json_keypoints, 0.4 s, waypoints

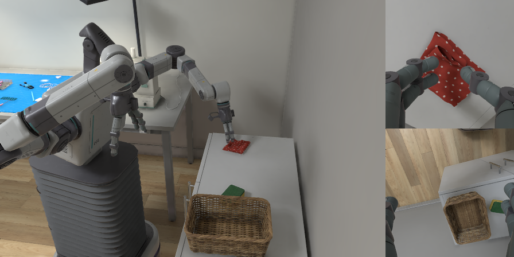R 434 -290 388, 0 0 -100, 0 100 0, 126, tips 0 -75 146, 12 74 147, -12 74 147. L 570 334 44, 24 -17 -96, -42 87 -26, 26, tips 0 22 145, 12 -21 146, -12 -21 146. Camera 947 -1030 926, -33 80 -51, 93 37 -3
{"right": {"points": [434.0, -290.2, 508.0, 433.8, -363.3, 388.1, 433.7, -217.2, 388.0], "thumb": [0.0, -74.9, 145.6], "index": [11.5, 73.6, 146.7], "middle": [-11.5, 73.6, 146.7]}, "left": {"points": [541.8, 354.7, 159.0, 560.8, 354.2, 38.3, 580.0, 314.2, 50.3], "thumb": [0.0, 21.7, 145.3], "index": [11.5, -21.2, 146.4], "middle": [-11.5, -21.5, 146.3]}}

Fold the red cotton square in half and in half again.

{"right": {"points": [434.3, -290.2, 507.8, 434.2, -363.3, 387.8, 434.2, -217.2, 387.8]}, "left": {"points": [528.5, 352.0, 133.0, 562.4, 348.4, 16.1, 580.4, 313.6, 29.7], "thumb": [0.0, 19.7, 145.8], "index": [11.5, -19.0, 147.0], "middle": [-11.5, -19.4, 147.1]}}
